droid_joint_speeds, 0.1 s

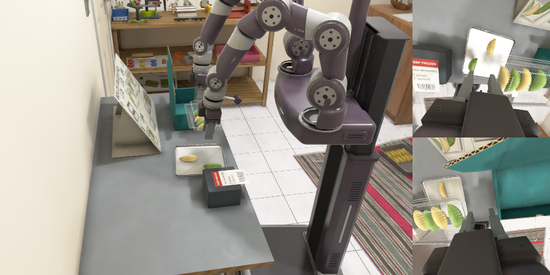R joints 5 21 36 99 23 23 -34, 432 -187 162, 8 15 -99, 14 -98 -13, 35. L joints -21 6 57 88 11 20 18, 398 44 161, 11 -12 -99, 12 -98 13, 35. Torso joints 782. Base. Camera 429 1167 888, -2 -83 -56, -100 1 1

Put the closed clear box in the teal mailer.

[0.62, 0.11, -0.13, -0.01, -0.05, 0.14, -0.56, 0.61, -0.58, 0.20, -0.05, -0.38, -0.24, 0.20, 0.88, 0.62, -0.029, 0.000, 0.000, 0.00]
